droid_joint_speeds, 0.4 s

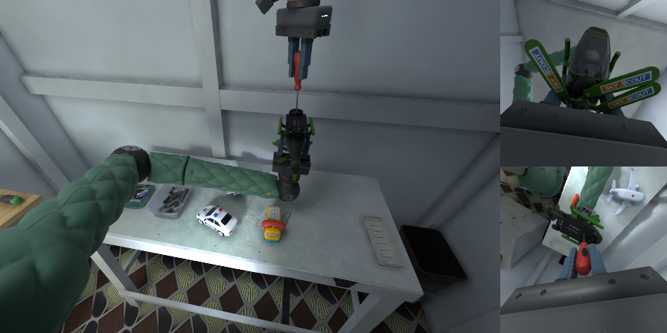R joints 142 22 -122 104 134 -80 108, 667 -14 557, 0 -7 -100, 72 69 -5, 22. L joints 72 26 -100 105 -111 -102 97, 651 -29 395, 1 1 100, -1 100 -1, 57. Torso joints 670. Base. Head 9 39. Camera 149 14 690, 76 13 -64, 16 -99 0

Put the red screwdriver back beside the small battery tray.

[-0.03, 0.00, -0.01, -0.01, 0.01, 0.00, 0.33, 1.00, 0.00, 0.00, 0.00, 0.00, 0.00, 0.00, 0.00, 0.57, 0.000, 0.000, 0.000, 0.000, 0.00, 0.00]
